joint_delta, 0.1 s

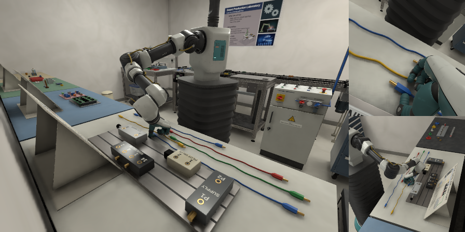R joints -20 72 100 101 -93 -101, 198 -460 -1, -20 -10 -97, -36 93 -2, 12, tips 17 28 107, 18 66 108, 6 43 75, -10 40 66, -21 39 60. Torso joints 435. Base. Camera 841 -698 385, -82 43 -38, 46 89 0

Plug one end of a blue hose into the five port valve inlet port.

R507494489504492501495t500502499i500498499m500500499r499500500l500499500 B500500500
